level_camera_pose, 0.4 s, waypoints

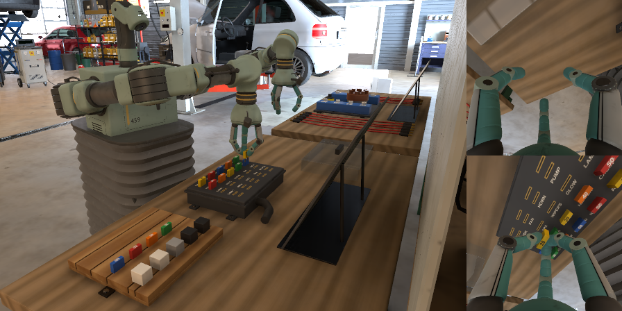R 35 356 1007, -1 100 0, -87 -1 49, 3, tips 0 -12 145, 5 7 142, -4 7 143. L 187 293 1321, 0 100 0, -49 0 -87, 71, tips 0 43 146, 37 -22 146, -37 -22 146. Base. Camera 1334, 0 34 94, 100 1 0
R509589502499600500413499549003t500500500i500500500m500500500 L547573580500600500451500413071t500500500i500500500m500500500 B500500500

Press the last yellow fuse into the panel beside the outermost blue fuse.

R517596514500600500413500549044t500535472i466476460m535476458
